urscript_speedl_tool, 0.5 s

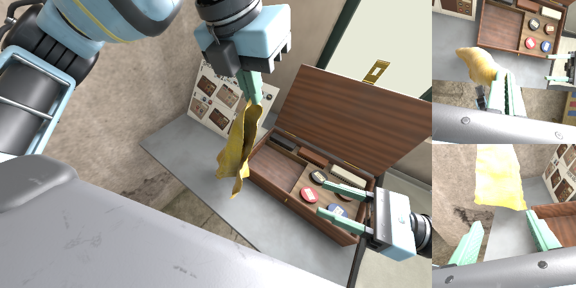R 240 345 133, -82 22 52, 54 1 84, 61. L 65 161 246, 37 92 14, 70 -18 -69, 2. Base. Head 20 50. Camera 562, 0 77 64, 100 0 0

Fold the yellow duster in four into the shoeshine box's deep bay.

speedl(in_tool([-0.001, 0.000, -0.003, 0.00, 0.00, 0.00]), a=5) # right
rq_move(114) # right
speedl(in_tool([0.000, -0.002, -0.001, 0.00, 0.00, 0.00]), a=5) # left
rq_move(255) # left
set_base([0.000, 0.000, 0.000])
set_head([0.00, 0.00])
